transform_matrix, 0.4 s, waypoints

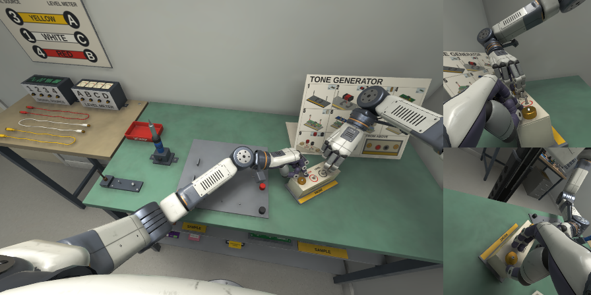R 542 -303 932, -4 3 -100, -79 61 5, 34, tips 15 22 124, 24 71 125, 6 72 125, -10 41 66, -22 39 60. L 493 -207 918, -12 -74 -66, -47 63 -62, 0, tips 21 -44 80, 17 -51 125, 7 -44 74, -10 -40 66, -22 -39 60. Base. Camera 124 13 1447, 64 10 -76, 15 -99 0
right matrix: -0.616 -0.787 -0.040 0.542 -0.788 0.615 0.034 -0.303 -0.002 0.052 -0.999 0.932; gripper: 0.034; thumb: 0.015 0.022 0.124; index: 0.024 0.071 0.125; middle: 0.006 0.072 0.125; ring: -0.010 0.041 0.066; little: -0.022 0.039 0.060
left matrix: -0.876 -0.467 -0.122 0.493 -0.233 0.630 -0.741 -0.207 0.423 -0.620 -0.661 0.918; gripper: 0.000; thumb: 0.021 -0.044 0.080; index: 0.017 -0.051 0.125; middle: 0.007 -0.044 0.074; ring: -0.010 -0.040 0.066; little: -0.022 -0.039 0.060
base: 0.000 0.000 0.000

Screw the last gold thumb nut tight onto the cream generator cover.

right matrix: -0.617 -0.786 -0.040 0.544 -0.787 0.616 0.033 -0.304 -0.001 0.052 -0.999 0.928; gripper: 0.035; thumb: 0.015 0.021 0.125; middle: 0.007 0.072 0.125; little: -0.021 0.039 0.060
left matrix: -0.873 -0.471 -0.127 0.493 -0.239 0.640 -0.731 -0.207 0.425 -0.608 -0.671 0.909; index: 0.017 -0.047 0.123; ring: -0.010 -0.041 0.067
